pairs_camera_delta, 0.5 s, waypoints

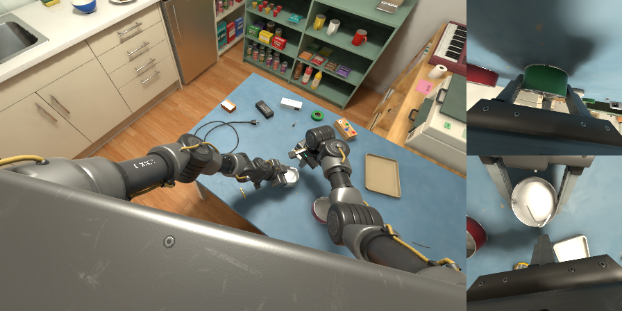R 298 40 873, 0 49 87, -52 -74 42, 0. L 244 88 887, 75 16 65, -23 -85 48, 78. Base. Camera 843, 0 -49 -87

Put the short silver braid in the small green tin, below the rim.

R: position x=-10 y=+10 z=+4 rotation rx=+0.1 ry=-0.5 rz=-0.7 | L: position x=+0 y=+1 z=+1 rotation rx=+0.1 ry=-0.2 rz=-0.1 grip=-6 | base forward=+0 left=+0 turn_left=-0.1
